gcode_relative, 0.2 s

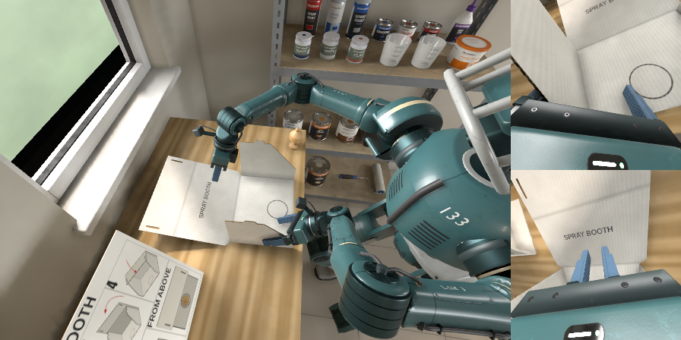R 563 -292 117, 32 13 -94, -24 -95 -21, 22. L 411 -99 41, 76 -27 -59, -58 -70 -43, 107. Base. Camera 530 203 783, -11 -59 -80, -98 19 0

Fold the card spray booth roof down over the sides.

T1 G91 G1 X23.6 Y-33.9 Z9.0 A6.6 B-1.4 C-4.4 S0.0
T2 G91 G1 X0.0 Y0.0 Z0.0 A0.0 B0.0 C0.0 S110.0
